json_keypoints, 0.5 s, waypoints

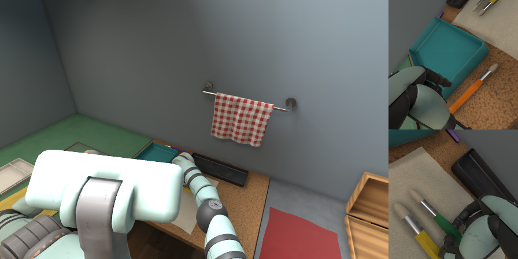R 610 139 806, -18 1 -98, 98 -3 -18, 3, tips 15 27 90, 15 49 91, 5 38 53. L 418 389 861, -13 0 -99, -99 4 13, 61, tips 13 11 103, 13 -89 104, 5 -37 62. Base. Camera 11 -152 1559, 76 34 -55, 43 -90 4
{"right": {"points": [631.1, 138.7, 924.5, 598.2, 139.8, 808.5, 621.1, 139.0, 804.3], "thumb": [14.5, 27.5, 90.1], "index": [15.3, 48.9, 90.7], "middle": [5.4, 37.8, 53.0]}, "left": {"points": [432.8, 388.7, 980.2, 377.5, 390.4, 866.3, 457.8, 387.5, 856.1], "thumb": [12.7, 10.8, 103.2], "index": [12.8, -88.9, 103.9], "middle": [5.0, -36.8, 62.1]}, "base": [0.0, 0.0, 0.000]}

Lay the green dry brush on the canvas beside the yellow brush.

{"right": {"points": [630.6, 139.5, 922.8, 599.6, 140.2, 806.5, 619.2, 139.6, 803.0], "thumb": [14.9, 32.2, 87.9], "index": [15.7, 45.2, 89.1], "middle": [5.4, 37.9, 53.0]}, "left": {"points": [432.6, 387.8, 980.1, 377.6, 389.4, 866.2, 457.4, 386.6, 856.0], "thumb": [13.1, 10.6, 103.5], "index": [12.7, -89.1, 103.8], "middle": [5.0, -36.1, 62.5]}}
